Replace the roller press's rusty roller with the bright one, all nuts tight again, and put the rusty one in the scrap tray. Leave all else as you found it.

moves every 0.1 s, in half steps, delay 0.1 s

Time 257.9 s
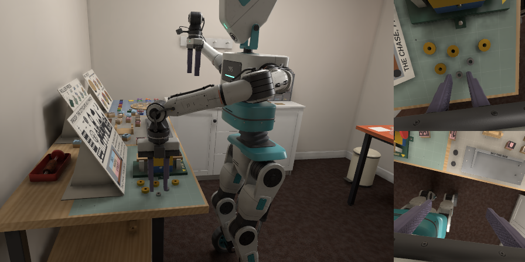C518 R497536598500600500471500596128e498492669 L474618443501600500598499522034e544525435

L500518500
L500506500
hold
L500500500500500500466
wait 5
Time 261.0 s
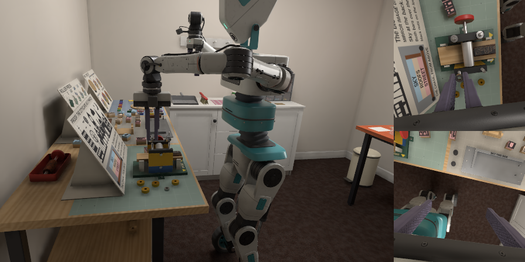C518 R497536598500600500471500596128e497492669 L463585479501600500598499522017e530511447

L500540502
L500544502
L500538500
L500522500
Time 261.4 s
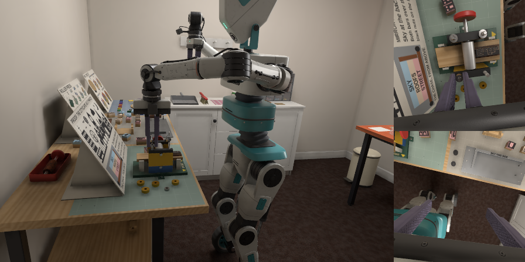C518 R497536598500600500471500596128e498492669 L463593479501600500598499522017e529513447

L500508500500500502500
hold
hold
hold
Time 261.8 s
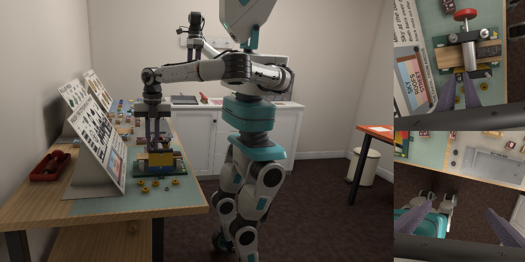C518 R497536598500600500471500596128e497492669 L463595479500600500598500522017e529515447

L498502498
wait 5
L500502500500500500517
hold
hold
hold
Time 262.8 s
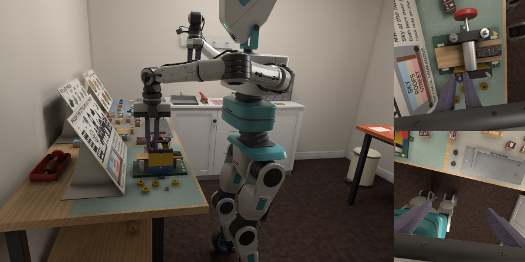C518 R497536598500600500471500596128e497492669 L463595479500600500598500522017e529515447

hold
hold
L500498500
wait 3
L502500500500458500500
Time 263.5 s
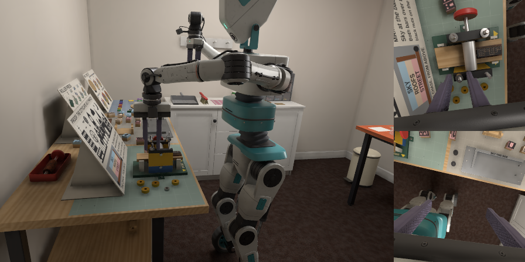C518 R497536598500600500471500596128e497492669 L463595479500600500598500522034e529515447

L502500502500414500500e500492502
L502500502500398500500
L502500502500404500500e499488504
L504500501500440500500
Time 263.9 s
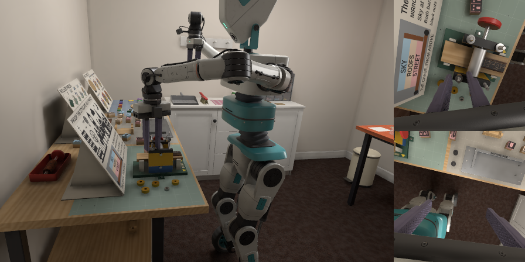C518 R497536598500600500471500596128e497492669 L463595479500600500568500573034e529513447

L502498500500478500500
L500500500
hold
hold
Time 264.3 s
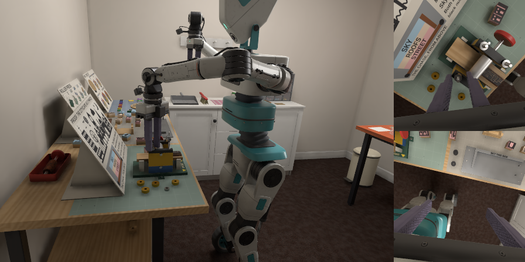C518 R497536598500600500471500596128e498492669 L464595479500600500553500585034e529512447

hold
hold
L500500500500500500490
hold
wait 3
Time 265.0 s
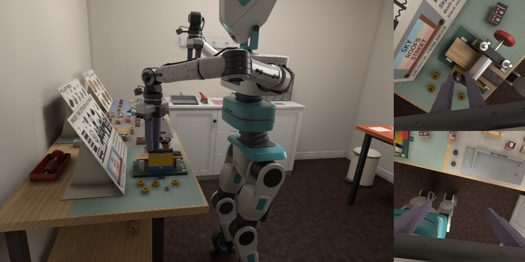C518 R497536598500600500471500596128e497492669 L463595480500600500553500585024e529512447

hold
L500500500500500500510
hold
hold
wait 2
